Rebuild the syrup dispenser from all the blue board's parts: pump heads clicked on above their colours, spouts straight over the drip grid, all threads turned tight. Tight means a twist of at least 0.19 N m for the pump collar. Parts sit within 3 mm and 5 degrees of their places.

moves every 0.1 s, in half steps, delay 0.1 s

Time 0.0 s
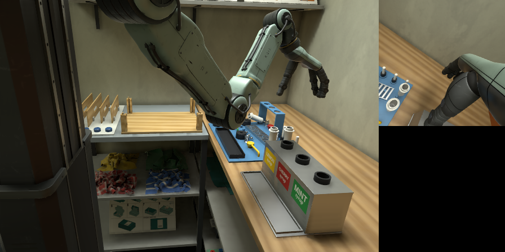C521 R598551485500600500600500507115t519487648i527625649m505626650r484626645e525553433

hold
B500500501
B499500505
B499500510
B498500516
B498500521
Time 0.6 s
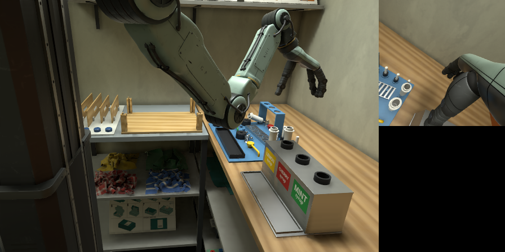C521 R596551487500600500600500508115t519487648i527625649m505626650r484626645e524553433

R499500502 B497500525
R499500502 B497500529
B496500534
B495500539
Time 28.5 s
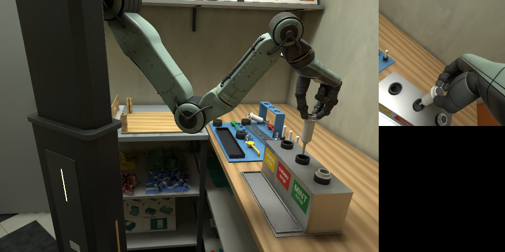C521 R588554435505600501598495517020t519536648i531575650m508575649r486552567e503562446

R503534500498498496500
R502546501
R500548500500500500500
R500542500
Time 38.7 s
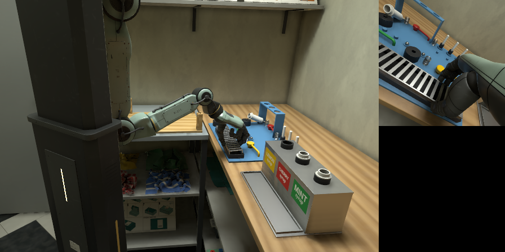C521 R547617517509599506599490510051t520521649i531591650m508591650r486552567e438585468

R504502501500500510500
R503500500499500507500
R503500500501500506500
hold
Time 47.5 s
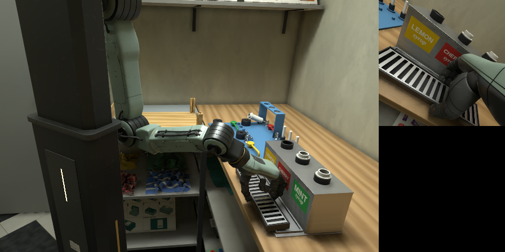C521 R557620427514599504598485511062t519515649i531595650m508595650r487551567e451584465

Ri500501500m500501500
Rt500499500i500501500m500501500
Rt500498500i500503500m500503500
Rt500496500i500506500m500506500r500499503
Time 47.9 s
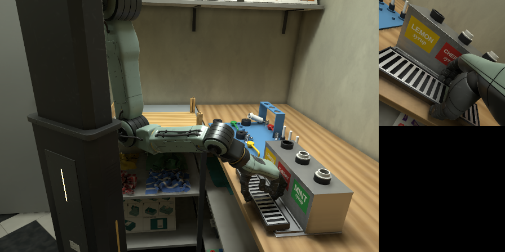C521 R557621427514599504598485511065t519513649i531597650m508597650r487550567e451584465

Rt500497500i500504500m500504500r500499506
Rt500499500r500497508
R498496499r500499507
R498478499r500500506
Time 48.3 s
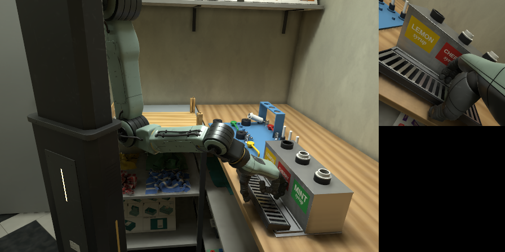C521 R557621427514599504598485511072t519510649i531601650m508602650r487548574e451584465

R496460502
R475458503r500500503
R448472504499500504500
R422490506496500507500
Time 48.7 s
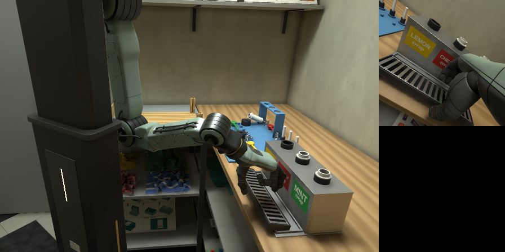C521 R553613427514599504598486511072t519510649i531601650m508602650r487548579e450584465

R408504508495500509500
R421522508497500510500
R444536506498500509500
R476536504
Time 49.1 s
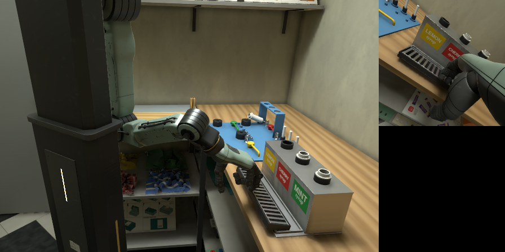C521 R536615429508600501599491511072t519510649i531601650m508602650r487548580e440585473

R504528501
R520516501
R526504503
R525500505
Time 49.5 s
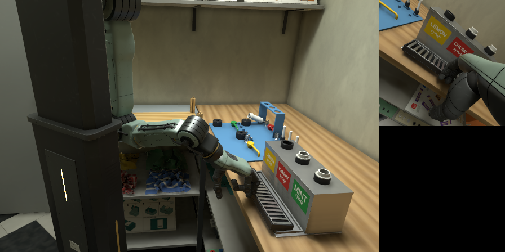C521 R537621429507600501599493511072t519510649i531601650m508601650r487548580e438584474

R523500503
R522498502
R517498501
R513500500
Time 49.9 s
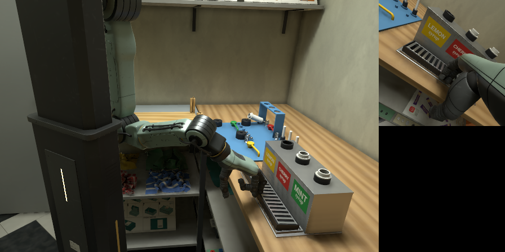C521 R542620430507600501599493511072t519510649i531601650m508601650r487548580e441585472

R512500502
R509500502
hold
hold
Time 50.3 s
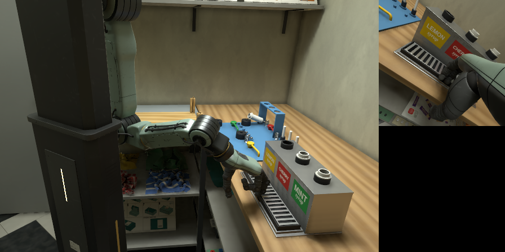C521 R544620430507600501599493511071t519510649i530600650m508601650r487548580e443585471

R500484500
R500468500
R500466500
R500472500
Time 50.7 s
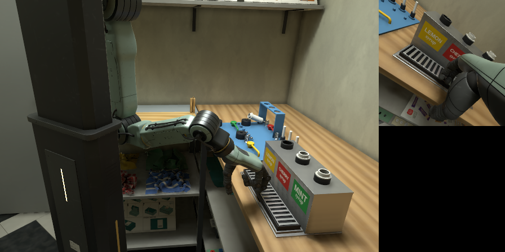C521 R544616430507600501599493511072t519510649i531601650m508601650r487548580e443585470

R500484500
hold
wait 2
Rt500498500i499504500m500494498
Rt500491501i495512501m498475488
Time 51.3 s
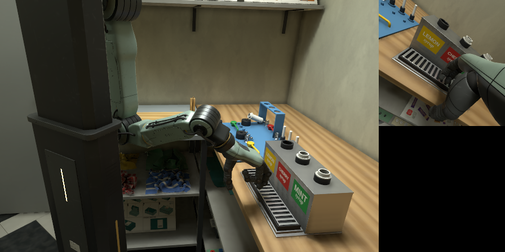C521 R544613430507600501599493511072t519510649i531601650m508601650r487548580e444585469

Rt500482500i493515500m498459467
Rt501482499i493518498m500460449
Rt501485498i498513498m499478458
Ri497509498m500492477
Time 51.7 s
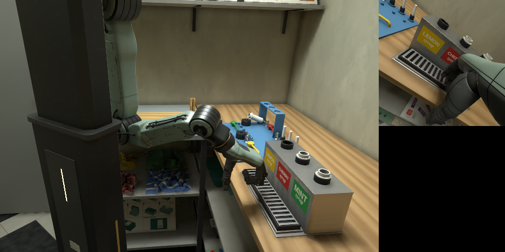C521 R544613430507600501599493511075t519495649i526616651m507561618r487548580e444585469

Ri496503499m501498490
Rm501498494
R499496502t500501500i497493501
R501474506t500505501i499489501
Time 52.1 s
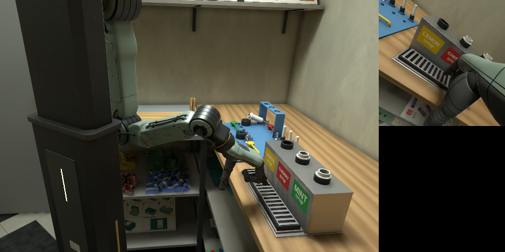C521 R544613430507600501599493511083t520487647i521626648m507553592r487548580e444585469

R503450515497498500500t499508501i499489501
R507438539494490501500t499510501i499491500
R512436564493484499500t500511500i500491500
R515444582493482499500t500511500i500490500
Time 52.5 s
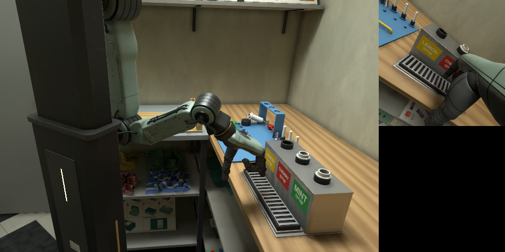C521 R544604434507600499599493514069t519495649i519613650m508552590r487548580e446585468

R516456594492480501500t500511500i500489500
R518468598490478500500t500511500i500489500
R519476600490476497500t500511500i500489500
R517482602490474497500t500511500i500489500
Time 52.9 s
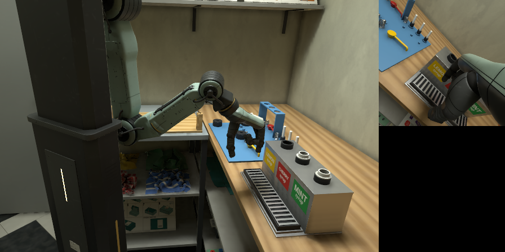C521 R548593454508599492595494529049t519508649i519599650m508552590r487548580e448585469

R519488603488474495500t500510500i500495500
R519492603489474494500t500510500i500495500
R517494602489472494500t500501500i500497500m500500499
R517496602489470494500t500507499i501488499m500500497r500500497
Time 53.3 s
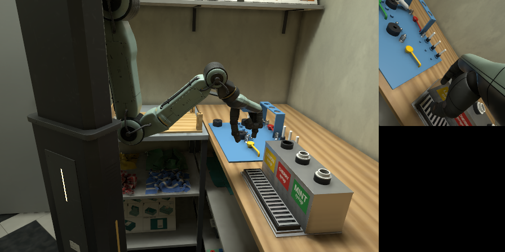C521 R552590476514598484588495547031t519521649i519591650m508552590r487548580e450584470

R518498605491470492500t500499500i500499500m500501500r500501500
R518502605489470491500t500502500i500498500m500500501r500500501
R519504603489468491500i499504500r500500502
R519506603490468490500t500501500
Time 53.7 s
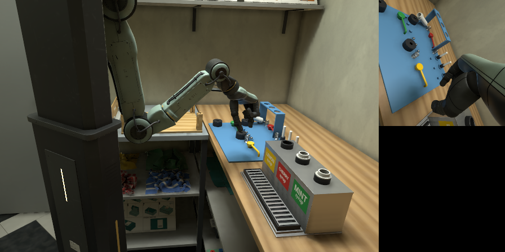C521 R556590499523595479575497566027t519523649i520586650m508553589r487549579e455584473

R517508602492468488500i500502500
R516508601492468488500
R516510601492470488500
R517510602493470486500
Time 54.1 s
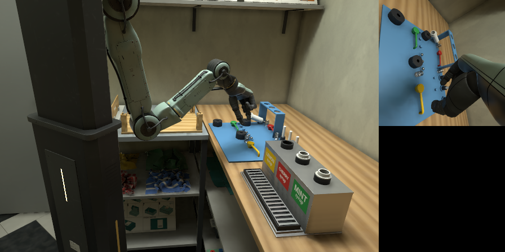C521 R561591521535591477557498582027t519524649i520588650m508552590r487548580e460583478

R517512602495468488500
R519514600496468486500
R519514600496470486500
R517516599496472486500
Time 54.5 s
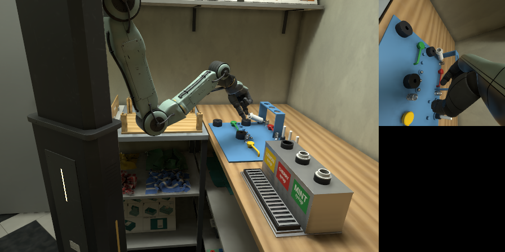C521 R564592541547586481539499592027t519524649i520588650m508552590r487548580e466581484

R517516599497472487500
R518518598499472489500
R518520598500474487500
R518522598500476487500
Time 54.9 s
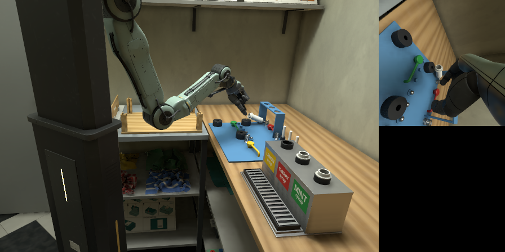C521 R569596567559580490517500599027t519524649i520588650m508552590r487548580e471578492

R518522595499478489500
R517522586500480490500
R514522574502482491500
R513522554502488494500
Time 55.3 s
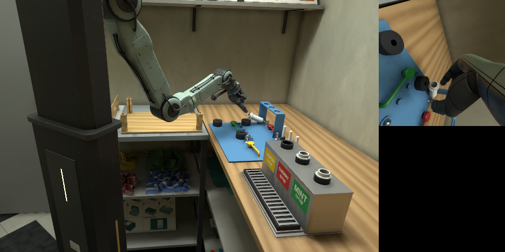C521 R573600588567575499501501600027t519524649i520588650m508552590r487548580e477574502

R508520538503492497500
R503512518
hold
hold
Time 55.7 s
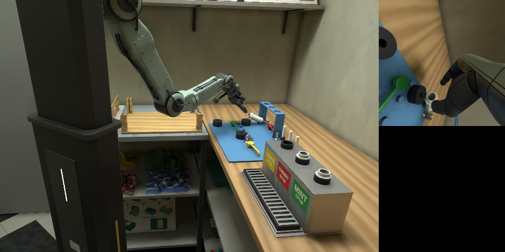C521 R575604597569573503494501600027t519524649i520588650m508552590r487548580e480571506

hold
hold
hold
R514516501
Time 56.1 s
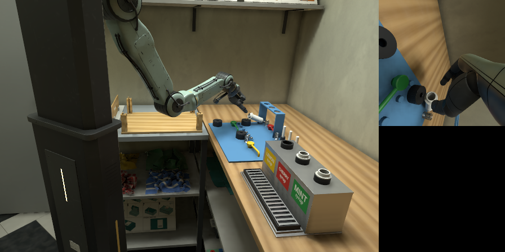C521 R575604597569573504494500600027t519524649i520588650m508552590r487548580e480571506

R526530503500502500500
R529532503
R526530500
R520522501
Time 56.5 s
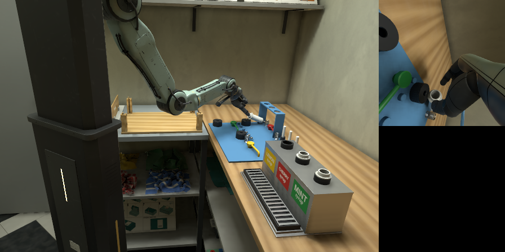C521 R579609598569573503495500600027t519524649i520588650m508552590r487548580e483569507

R513514500
R506506499
hold
hold
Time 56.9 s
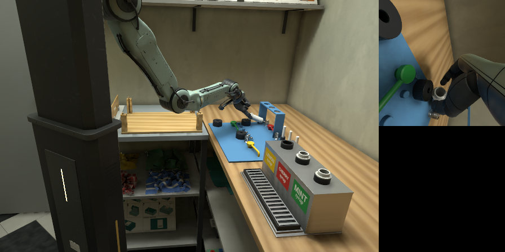C521 R583613598569573503495500600027t519524649i520588650m508552590r487548580e485568508

Rt500502500
Rt500505500i500496500
hold
Rt500504500
Rt500504500i500496500
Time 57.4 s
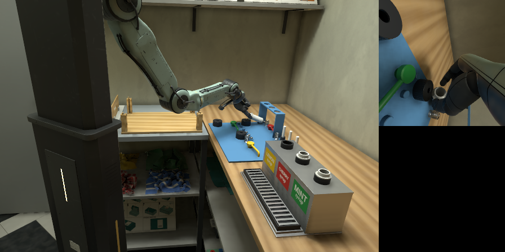C521 R583613598569573503495500600021t520528649i520585650m508552590r487548580e485568508

Ri500496500
Rt500504500
Rt500504500i500496500
Rt500504500i500496500
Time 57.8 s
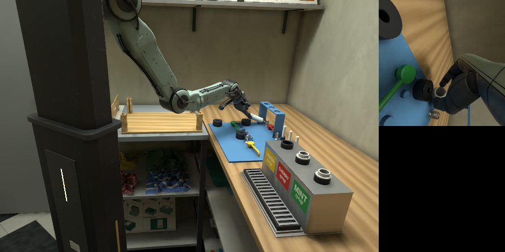C521 R582613598569573503495500600015t520532649i520581650m508552590r487548580e485568508

Rt500504500
Rt500503499r500500499
Rt500509498i501491498m500500497r500500497
Rt501514496i502485496m500499496r500500496
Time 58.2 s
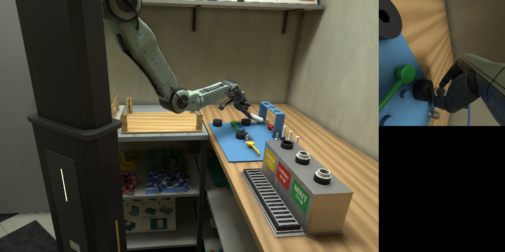C521 R582613598569573503495500600013t520534649i520580650m508552589r487548580e485568508

Rt501515496i502484496
R500498500t502517495i503484495m500500496r500500496
R493492499m500500496
R484486497t502516496m500500496r500500497
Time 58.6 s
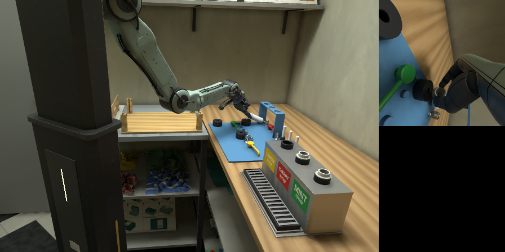C521 R582612598569573503495500600010t519535648i521578650m508552584r487548575e485568508

R474482497m500500496r500501497
R470478496
R463470495m500500496r500501497
R458466494
